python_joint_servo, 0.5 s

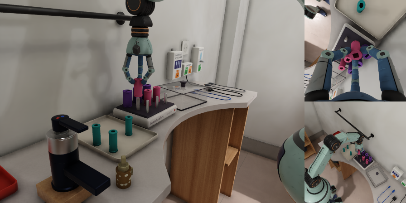R joints -13 34 85 -1 54 2, 538 126 166, 0 1 -100, 98 19 0, 26, tips 0 -20 146, 20 11 146, -17 10 146. Torso joints 284. Base. Camera -18 639 350, 65 -69 -33, -72 -70 4
arm.servo_j([-0.223, 0.586, 1.486, -0.024, 0.947, 0.040])
arm.gripper.move(0.026)
arm.move_thumb(0.000, -0.020, 0.146)
arm.move_index(0.020, 0.011, 0.146)
arm.move_middle(-0.017, 0.010, 0.146)
torso.move(0.284)
base.move(0.000, 0.000, 0.000)

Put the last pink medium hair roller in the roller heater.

arm.servo_j([-0.209, 0.611, 1.451, -0.026, 0.954, 0.057])
arm.gripper.move(0.011)
arm.move_thumb(0.000, -0.008, 0.140)
arm.move_index(0.004, 0.002, 0.138)
arm.move_middle(-0.001, 0.000, 0.137)
